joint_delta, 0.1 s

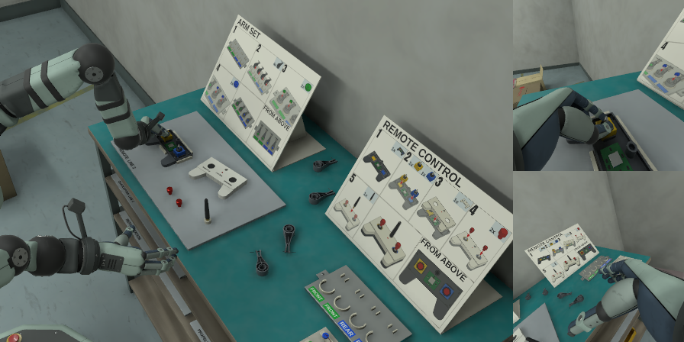R joints 144 57 45 134 28 28 34, 511 -129 263, 41 82 -40, 86 -50 -13, 81, tips 13 -10 103, 18 89 104, 3 90 105, -11 90 102. L joints 118 10 -8 114 52 17 135, 432 500 39, 61 41 -68, 55 -84 -1, 0, tips 14 -29 104, 14 -46 105, 6 -36 57, -8 -35 50. Torso joints 686. Base. Camera 715 -875 1099, -1 75 -66, 100 1 0

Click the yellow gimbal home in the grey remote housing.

R500500500500500500500500 L498500500498498500499500t499495499i500506498m500500500r500500500 B500500500
